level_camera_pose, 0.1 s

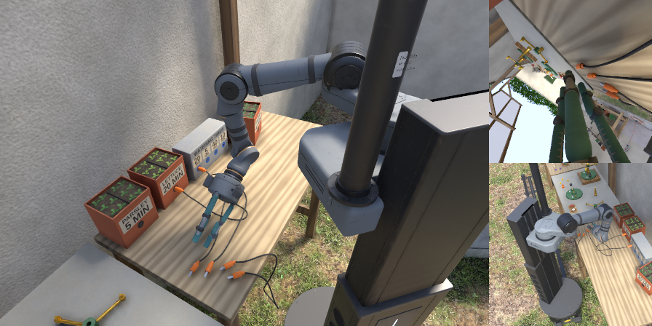R -158 714 525, -46 48 -75, 22 88 42, 33. Base. Camera 1590, -2 63 77, 100 4 0
R461678381454548425522588542033 B500500500

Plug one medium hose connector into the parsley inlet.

R461683380460548422521588543033
